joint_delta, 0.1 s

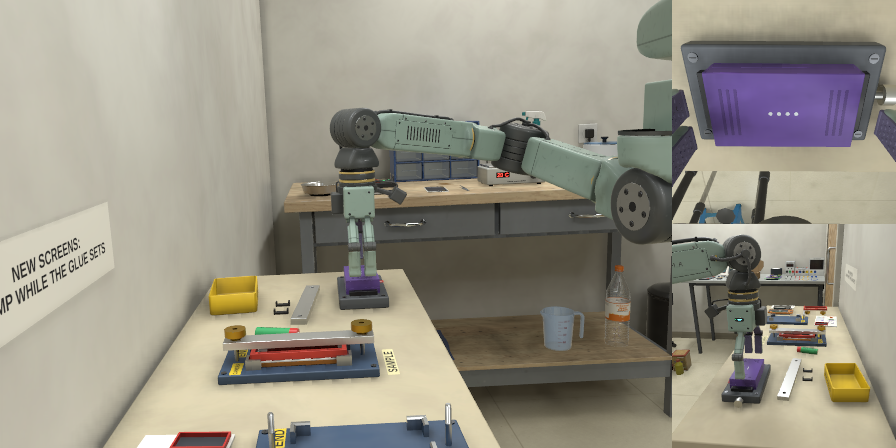R joints 71 100 -79 105 103 -98 28, 680 -144 55, 0 0 -100, 14 -99 0, 120. Torso joints 608. Base. Camera 596 900 314, 12 -98 -17, -99 -11 -4

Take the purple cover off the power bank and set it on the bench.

R502494488506491512501500 B500500500
